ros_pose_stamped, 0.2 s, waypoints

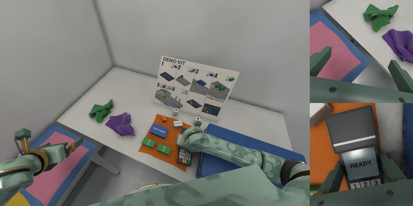R 298 -217 23, 22 -12 -97, -45 -89 1, 66. L 353 298 178, 67 1 -74, -1 -100 -2, 110. Base. Head -12 52. Camera 115 -15 649, 61 -12 -78, -20 -98 0
right_pose: {position: {x: 0.2983, y: -0.2172, z: 0.0230}, orientation: {x: 0.965, y: -0.230, z: 0.122, w: 0.032}}
right_gripper: {position: 0.0657}
left_pose: {position: {x: 0.3535, y: 0.2981, z: 0.1783}, orientation: {x: -0.934, y: 0.006, z: -0.358, w: 0.006}}
left_gripper: {position: 0.1100}
base: {forward: 0.0000, left: 0.0000, turn_left: 0.000}
head: {pan: -0.201, tilt: 0.900}

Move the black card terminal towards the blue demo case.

right_pose: {position: {x: 0.2985, y: -0.2171, z: 0.0237}, orientation: {x: 0.965, y: -0.230, z: 0.122, w: 0.032}}
right_gripper: {position: 0.0837}
left_pose: {position: {x: 0.3534, y: 0.2982, z: 0.1783}, orientation: {x: -0.934, y: 0.006, z: -0.358, w: 0.006}}
